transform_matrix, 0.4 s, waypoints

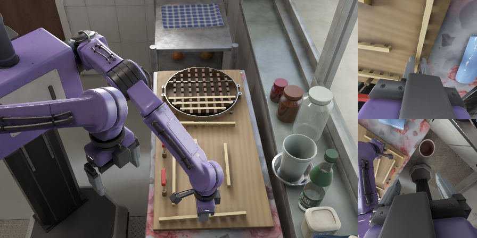R 539 -18 391, 0 0 -100, 0 -100 0, 94. L 632 193 42, 0 0 -100, 74 -67 1, 18. Base. Camera 971 -264 1074, -48 50 -73, 73 68 -1
right matrix: 1.000 -0.003 0.000 0.539 -0.003 -1.000 0.000 -0.018 0.000 0.000 -1.000 0.391; gripper: 0.094
left matrix: 0.673 0.739 0.004 0.632 0.739 -0.673 -0.004 0.193 0.000 0.006 -1.000 0.042; gripper: 0.018
base: 0.000 0.000 0.000

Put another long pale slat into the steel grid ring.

right matrix: 1.000 -0.003 0.000 0.539 -0.003 -1.000 0.001 -0.018 0.000 -0.001 -1.000 0.391
left matrix: 0.673 0.739 0.005 0.632 0.739 -0.673 -0.004 0.193 0.000 0.006 -1.000 0.039
